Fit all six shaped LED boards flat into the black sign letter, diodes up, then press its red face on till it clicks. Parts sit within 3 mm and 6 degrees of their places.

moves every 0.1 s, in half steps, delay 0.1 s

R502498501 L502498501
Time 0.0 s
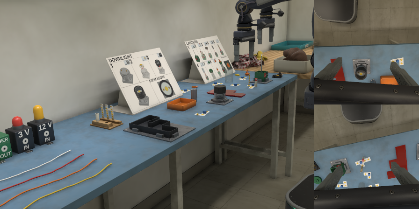C516 R646556728500600500428500430110e723486719 L597564648500600500428500430110e661482609

B503502501
B512509505
R502500501 B523517510
L496502499 B534525515
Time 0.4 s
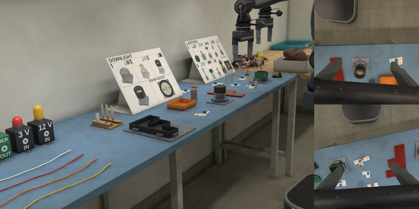C516 R640555728500600500429500429110e716486720 L592563647500600500429500429110e656483609

B542531518
B547535521
B549537522
B548536521
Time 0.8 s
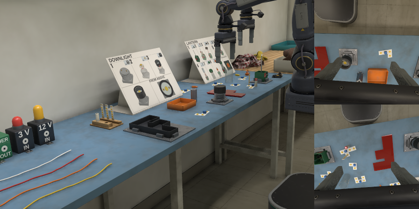C516 R611556726500600500434500425110e688486723 L568564643500600500434500425110e635483608

B544533519
B536527516
B528521513
B518513508
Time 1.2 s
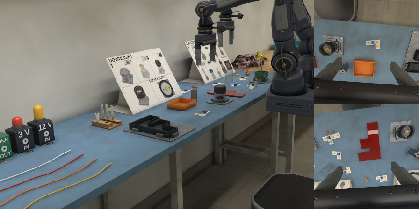C516 R587555723500600500437500422110e665486724 L549564638500600500437500422110e618482606

hold
hold
hold
hold
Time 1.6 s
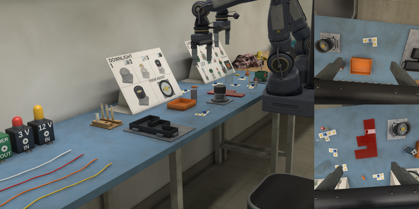C516 R586555723500600500438500422110e663486724 L547563637500600500438500422110e616482606

hold
hold
hold
R516510523500502500460 L510504524500500500460
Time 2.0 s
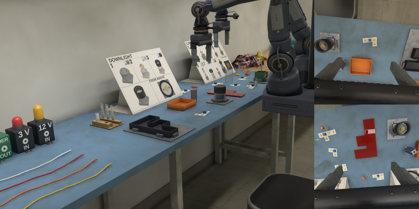C516 R585555723500600500438500422110e663486724 L547564637500600500438500422110e615482607

R530524548500502500460 L517512552500500500460
R542536572500504500460 L526520580500500500460
R548542580 L529524591500498500500
R553544585499504502500 L530524595500498500460
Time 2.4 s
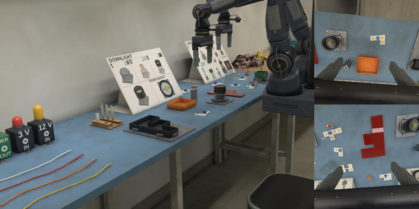C516 R592563736500600500436500423098e668485729 L551568652500600500438500421092e611483609

R555544588499504502460 L530526600500500500460
R555544588500504500460 L533524598502500501460
R555546588501504498460 L531526598502498501461
R553544585502504501460 L530524595
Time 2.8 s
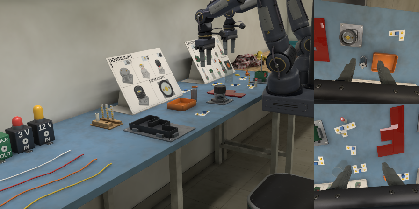C516 R603573756500600499434500425062e674485736 L557574674500600500439500421034e602484618

R553546585502504501462 L530526600
R553546587500504500500 L530526600
R553546587500504500500 L529526597
R551544585500506500500 L530524595500498500500
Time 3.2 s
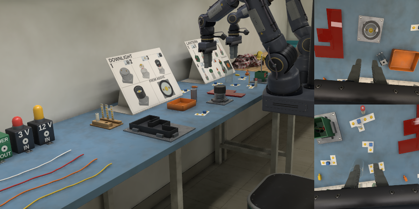C516 R614583775500600499432500427030e676488743 L562580695500600500439500421024e593487632

R555544586 L531526598
R551544585502504501500 L529526597
R553546587502504501500 L529526597502498501500
R552546583500504500500 L530524595
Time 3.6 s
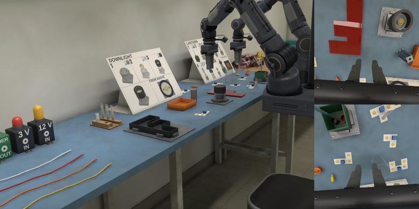C516 R625593794500600500429500429024e676492751 L568585717501600499441500420024e589493650

R550550582500504500500 L530524595
R542556572502504501500 L530526595
R535560555502504501500 L530526595
R522554533 L529526597502498501500
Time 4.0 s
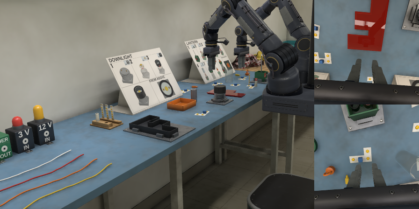C516 R634606810500600499427499432024e674500761 L574591738501600499441500419024e589501668

R511540513 L528526595
R504522501 L528526595
R501506498 L530526595
L529528597
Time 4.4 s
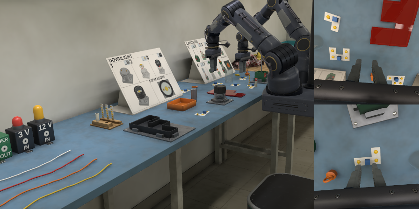C516 R635612812500600500427500432024e673503764 L580597759500600500442500419024e593514686

L528532595502498501500
L523542581
L518550563
L511546536
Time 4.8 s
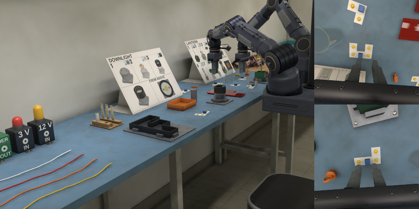C516 R635612812500600500427500432024e673503764 L585606778501600500442500418024e600534702

L505536514
L499518502
L499506498
hold
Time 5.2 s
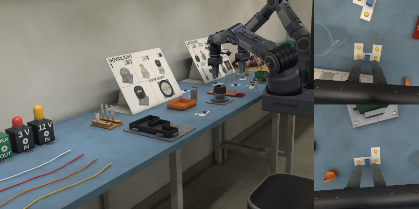C516 R635611812500600500427500432024e673503764 L586611780500600500442500418024e602539704

hold
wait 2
R501496496 L501496496
L502496494
R499496496
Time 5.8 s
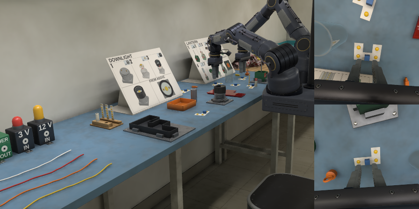C516 R635611812500600500427500432024e673503763 L586611780500600500442500418024e601538704

hold
hold
hold
R501518496 L501518496
R499538496 L501538498
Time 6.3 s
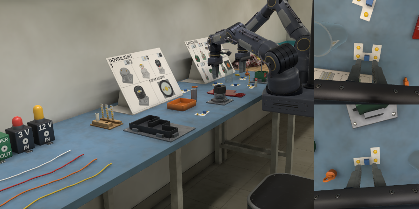C516 R635611812500600500427500432024e672503764 L586611780500600500442500418024e601539704

R499542498 L499544498
R501532498 L499532498
R501516498 L501516496499500502500
R501504496 L501502496
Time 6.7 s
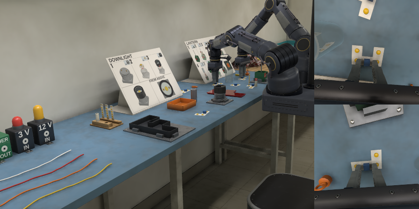C516 R635620811500600500427500432024e670507766 L586620780500600500442500418024e601543705

R501498498 L501498496500500500500
R501498498500500500483 L499498496500500500483
L501498498
L501498498
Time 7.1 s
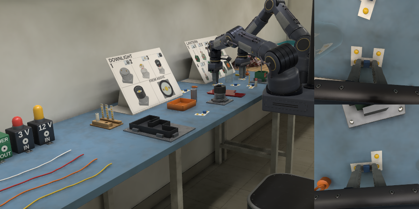C516 R635620811500600500427499432024e670507767 L586620780500600500442499418024e601543705

hold
hold
hold
hold
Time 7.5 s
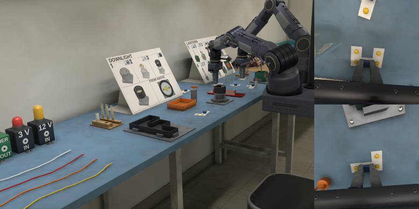C516 R635620811500600499427499432013e670507767 L586620780499600499442499418013e601543705

hold
L501470496
L501440496
L500412494
R501498498 L495400486501498498500
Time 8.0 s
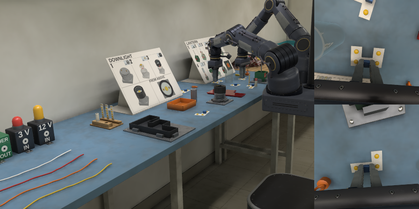C516 R635620811500600500427499432013e670507766 L586612780499600500442499418013e602537704

L480410459501490498500e473432461
L464438428500484500500
L451466408500480500500
L449486401500478500500
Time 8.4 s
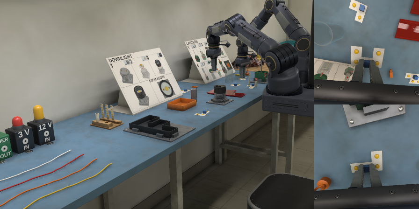C516 R635620811500600499427499432013e670507767 L580596769499600500449500414013e595520691

L447496398498478499500
L445498398498478499500
L447498400500478500500
L449498401500478500500
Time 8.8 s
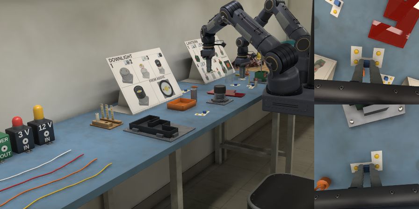C516 R635620811500600499427499432013e670507767 L569595748500600500464500407013e588507675

L449498401498478499500
L445498398498478499500
L445498400500478500500e480476430
L447498400500478500500
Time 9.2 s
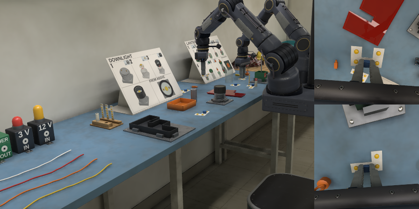C516 R635620811500600499427499432013e670507767 L558595727500600500480500402013e584500660

L449498401500478500500
L449498401500478500500
L449498401500478500500
L447498400500478500500
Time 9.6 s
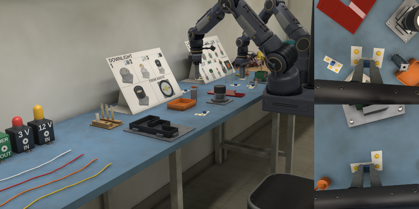C516 R635620811500600499427499432013e670507767 L547595705500600500496500400013e583496646

L447498400498478499500
L447498398498478499500
L450498403500480500500
L449500401499478502500
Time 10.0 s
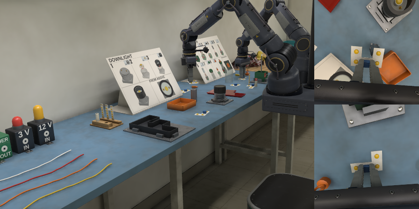C516 R635620811500600500427500432013e670507767 L535595684500600500513500401013e583495636

L447500400499478502500
L448498403500478500500
L450498403500478500500
L449498401500478500500
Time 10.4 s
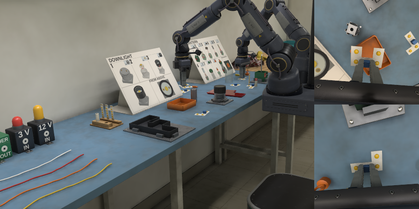C516 R635620811500600500427500432013e670507767 L524595663500600500529500404013e582495628

L448498403500478500500
L448500403500478500500
L448500403499480502500
L448498403499480502500e476524473
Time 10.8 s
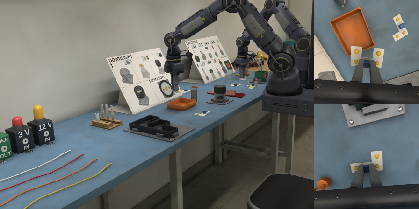C516 R635620811500600500427500432013e670507767 L513595642500600500544500410013e578498623

L450498403498478499500e473530472
L450498403500478500500e470534475
L450500403499478502500
L450500403499478502500
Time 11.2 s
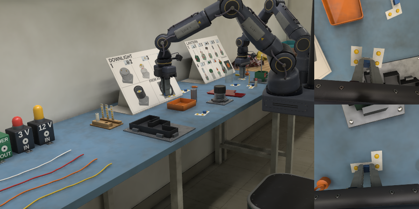C516 R635620811500600500427500432013e670507767 L502595620500600500558500419013e572505617

L448498403500478500500
L448500403500480500500
L448510403499478502500
L454522411499480502500
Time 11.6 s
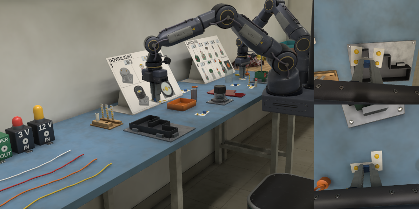C516 R635620811500600500427500432013e670507767 L490595599501600500571500429013e564518611

L463544430498484501500
L475564449499490502500
L487560473499494502500
L496544491
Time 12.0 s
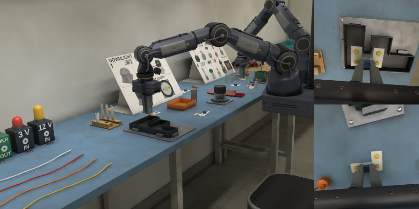C516 R635620811500600500427500432013e670507767 L483606585500600500578500437013e557534606

L500520500
L504506501
hold
hold
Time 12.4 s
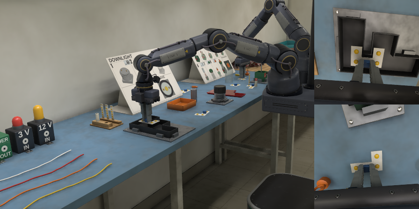C516 R635620811500600500427500432013e670507767 L483611584500600500578500438013e557535606

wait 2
L503496503
hold
L503498503
hold
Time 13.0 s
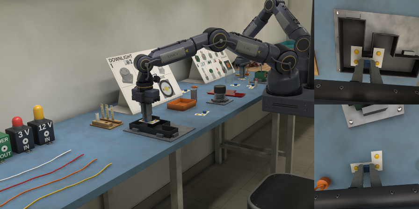C516 R635620811500600500427500432013e670507767 L483611585500600500578500438013e557535606

hold
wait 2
L504498501
L504502501
L502506501
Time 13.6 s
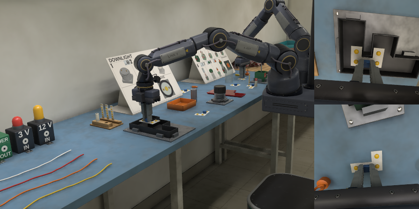C516 R635620811500600500427500432013e670507767 L483611585500600500578500437013e557534606

L502508501
L502508501
L502508501
L502510499
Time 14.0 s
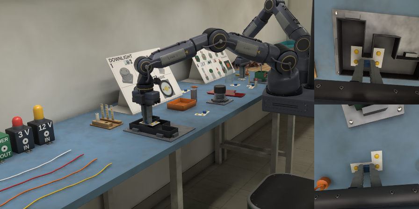C516 R635620811500600500427500432013e670507767 L483613585500600500578500437013e557536606

L502510499
L504508501
L504508501
L502508501
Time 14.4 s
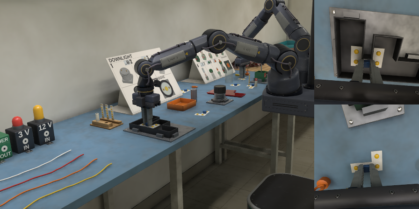C516 R635620811500600500427500432013e670507767 L483616585500600500578500437013e556536606

L502508501
L504504501
hold
hold
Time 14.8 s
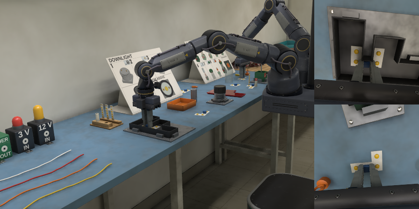C516 R635620811500600500427500432013e670507767 L483617585500600500578500438013e556537606

L502498501
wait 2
R502474501 L502498501500500500510
R502444501 L502494501500500500505
R502418499 L504474499
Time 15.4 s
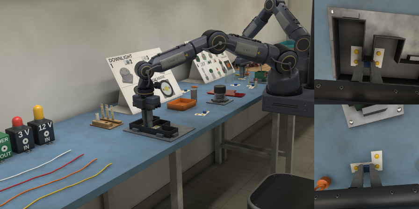C516 R635616811500600500427500432013e672504765 L483617585500600500578500437013e556537606

R502406499 L504450499
R502404501 L502426501
R502414501 L502410501
R502432501 L502406501
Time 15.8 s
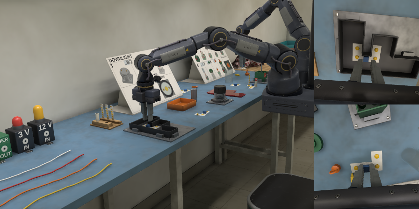C516 R635597811500600500427500432013e677497758 L483606585500600500578500437018e558531607

R502454499 L502418501
R502478501 L502438501
R502494501 L502458501
L502478499
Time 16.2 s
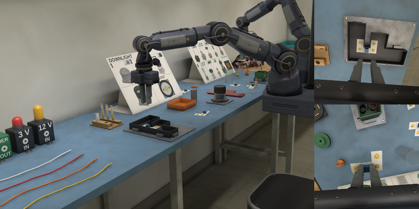C516 R635589811500600500427500432013e679495756 L483590585500600500578500438018e559529607

L504492499
hold
hold
hold
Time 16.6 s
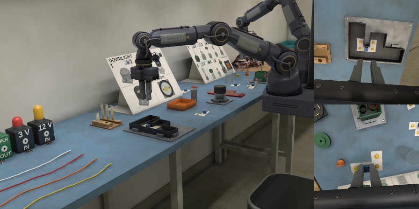C516 R635589811500600500427500432013e679495756 L484589585500600500578500437018e559529607

hold
R504500501
L502498501
R504500501
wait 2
B500502500
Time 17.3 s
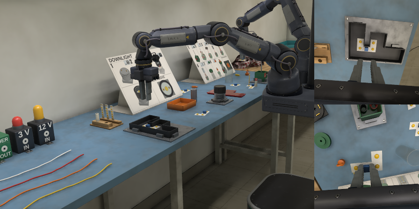C516 R635589811500600500427500432013e679495757 L483589585500600500578500437018e559529607

B501508500
B501517500
B501527500
B502536500
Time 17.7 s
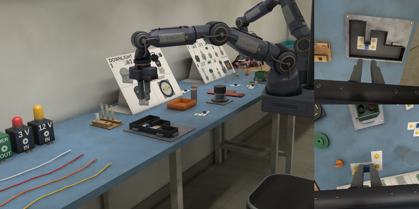C516 R632589808500600499427499432013e675495752 L480588582500600499578500437018e555529602

B503544500
B503550500
B503557500
B503562499
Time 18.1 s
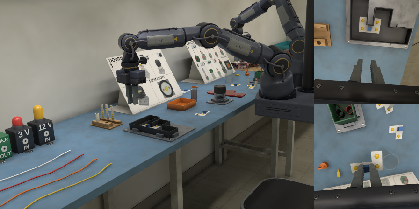C516 R619589793500600499427499432013e661495736 L467589567500600499578500437018e541529586

B503566499
B504569500
B504571500
B504570500
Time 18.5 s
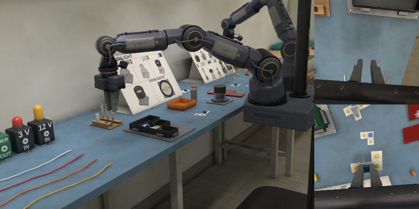C516 R600589771500600500427500432013e641495714 L448589546500600500578500437018e521529565

B504570500
L502500499 B504566500
B503563500
B503558500
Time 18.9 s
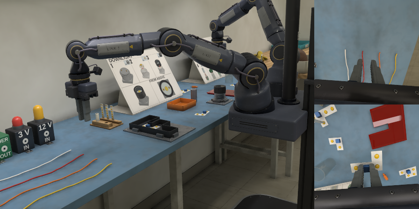C516 R580589749500600500427500432013e622495692 L428589524500600500578500437018e502529543

B503554500
B503546500
B502538500
R505500504500500500500 B501531499
